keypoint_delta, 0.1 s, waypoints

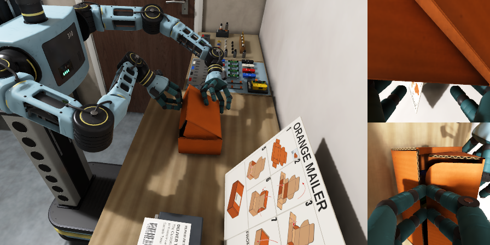R -18 533 718, 74 67 -6, 67 -74 -6, 0, tips 18 -8 131, 19 3 130, -19 3 130, -19 -8 131. L 123 530 706, -1 37 -93, 73 63 25, 67, tips 18 45 131, 19 -39 131, -19 -40 131, -19 39 131. Base. Camera 634, 0 66 75, 100 0 0

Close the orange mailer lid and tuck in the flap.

R509503497501500501501500502t500503499i500499500m500499499r500503499 L497502501506501499496498499t501500500i500498500m500498500r500502500 B500500500
